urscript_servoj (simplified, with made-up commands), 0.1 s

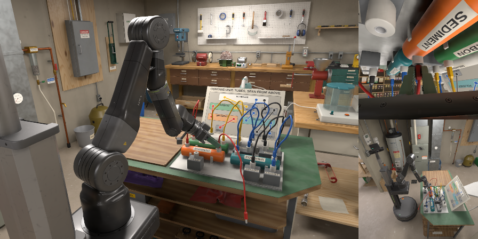R joints 15 39 116 -113 36 149, 532 -227 979, 39 -66 -64, 86 52 -1, 13. Torso joints 496. Base. Camera -433 -467 1445, 86 37 -33, 39 -92 -2
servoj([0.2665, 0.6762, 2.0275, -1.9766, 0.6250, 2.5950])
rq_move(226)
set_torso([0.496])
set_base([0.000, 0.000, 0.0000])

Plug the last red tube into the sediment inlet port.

servoj([0.2706, 0.6903, 2.0261, -1.9808, 0.6187, 2.5994])
rq_move(255)
